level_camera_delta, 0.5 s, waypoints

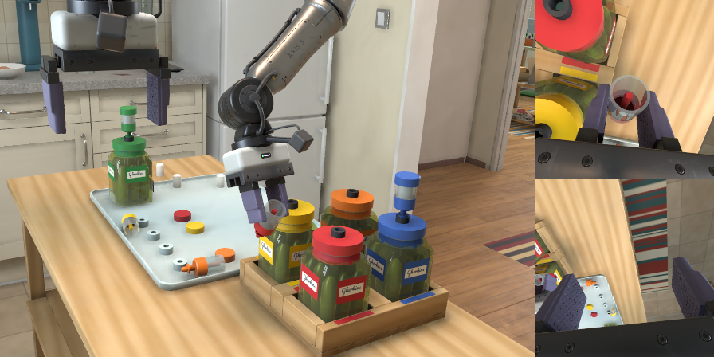R -162 139 607, 0 100 0, -87 0 -49, 94. L 14 342 853, 24 91 -34, -81 0 -58, 32. Base. Camera 1330, 1 32 95, 100 -4 0

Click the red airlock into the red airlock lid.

R500500500 L602451481446483456468 B500500500
